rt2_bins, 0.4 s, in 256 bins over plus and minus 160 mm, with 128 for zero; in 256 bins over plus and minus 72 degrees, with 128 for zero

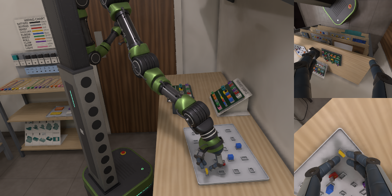R 27 -809 43, -2 9 -100, -22 97 10, 13, tips 0 -15 145, 12 16 146, -12 15 147. L 441 189 270, 0 -48 -88, 68 64 -35, 126, tips 0 75 145, 12 -74 147, -12 -74 147. Base. Camera -517 -1174 679, 54 71 -44, 76 -64 -10

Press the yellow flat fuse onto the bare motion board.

0 128 127 121 128 128 128 231 128 128 128 128 127 128 128 127 128 128 128 128 128 128 128 0 128 128 128 128 128 128 128 128 128 128 128 128
